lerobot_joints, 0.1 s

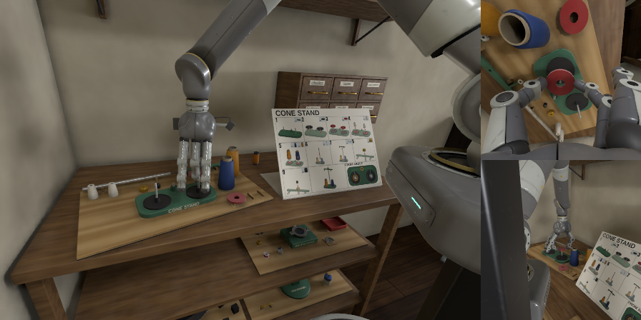R joints 23 40 15 97 -28 52 -123, 623 -112 881, 0 0 -100, -32 95 0, 50, tips 0 -38 176, 30 100 175, 0 35 178, -30 100 175. Torso joints 755. Base. Camera 347 447 1170, 24 -89 -38, -96 -28 5
{"j1.pos": 22.8, "j2.pos": 40.2, "j3.pos": 15.2, "j4.pos": 97.3, "j5.pos": -27.6, "j6.pos": 51.7, "j7.pos": -123.3, "grip.pos": 33, "thumb_x.pos": 0.0, "thumb_y.pos": -38.4, "thumb_z.pos": 175.5, "index_x.pos": 30.3, "index_y.pos": 99.6, "index_z.pos": 174.8, "middle_x.pos": 0.0, "middle_y.pos": 35.1, "middle_z.pos": 177.7, "ring_x.pos": -30.3, "ring_y.pos": 100.0, "ring_z.pos": 174.5, "t1.pos": 754.9, "forward.pos": 0.0, "left.pos": 0.0, "turn_left.pos": 0.0}

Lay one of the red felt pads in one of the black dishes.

{"j1.pos": 22.4, "j2.pos": 42.2, "j3.pos": 14.8, "j4.pos": 97.4, "j5.pos": -27.6, "j6.pos": 49.4, "j7.pos": -122.1, "grip.pos": 23, "thumb_x.pos": 0.0, "thumb_y.pos": -30.7, "thumb_z.pos": 174.0, "index_x.pos": 30.3, "index_y.pos": 99.4, "index_z.pos": 175.0, "middle_x.pos": 0.0, "middle_y.pos": 24.4, "middle_z.pos": 175.7, "ring_x.pos": -30.3, "ring_y.pos": 99.7, "ring_z.pos": 174.7, "t1.pos": 754.8, "forward.pos": -0.1, "left.pos": 0.0, "turn_left.pos": 0.0}
